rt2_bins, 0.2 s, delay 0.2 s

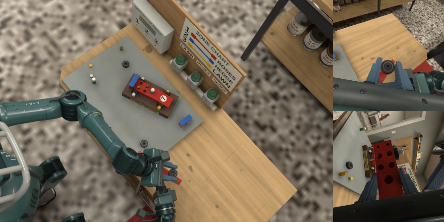R 514 -142 172, 28 96 0, 1 -1 100, 44. L 543 -183 245, 64 -38 -67, -51 -86 -1, 29. Base. Camera 299 -289 1420, 26 24 -94, 88 -46 12

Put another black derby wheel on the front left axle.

0 128 128 128 128 128 128 176 128 128 128 128 128 128 255 128 128 128
